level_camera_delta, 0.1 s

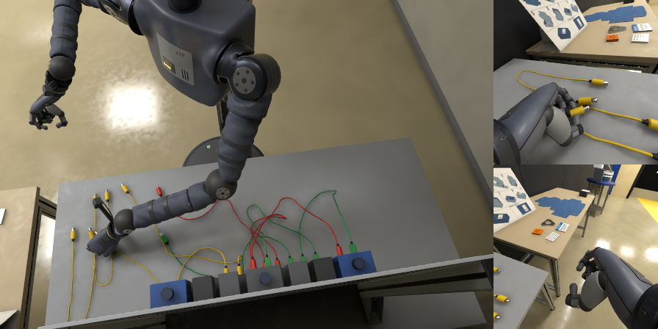R -651 930 545, 7 88 -47, -99 0 -15, 16, tips 17 25 106, 17 69 108, 6 44 74, -10 40 66, -21 39 60. L -499 1109 214, -33 91 27, 65 0 76, 2, tips 17 -34 105, 18 -59 107, 6 -43 72, -10 -40 64, -21 -39 58. Base. Camera 1108, 1 91 41, 100 -1 0

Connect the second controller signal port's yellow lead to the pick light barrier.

R500500500500500500501t500500500i499500500m500500501r500500501l500500500 L501498500501500499498t502489495i503513493m500500497r500500497l501500498 B500500500
